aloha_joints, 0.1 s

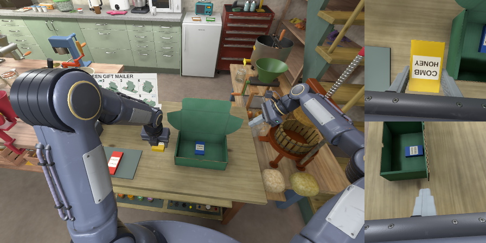R joints 30 60 54 54 -29 83 -84, 613 -200 188, -4 59 -81, 100 7 0, 0. L joints -24 29 -26 112 -17 33 18, 456 206 128, 17 2 -99, 8 -100 0, 55. Torso joints 527. Base. Head 11 47. Camera 52 15 741, 67 14 -73, 20 -98 0
[-0.423, 0.499, -0.448, 1.961, -0.291, 0.578, 0.320, 0.50, 0.529, 1.054, 0.951, 0.938, -0.513, 1.442, -1.472, 0.00, 0.527, 0.000, 0.000, 0.000, 0.200, 0.812]

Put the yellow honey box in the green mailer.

[-0.540, 0.571, -0.434, 1.919, -0.275, 0.599, 0.445, 0.48, 0.529, 1.054, 0.951, 0.938, -0.513, 1.442, -1.472, 0.00, 0.527, 0.000, 0.000, 0.000, 0.200, 0.812]
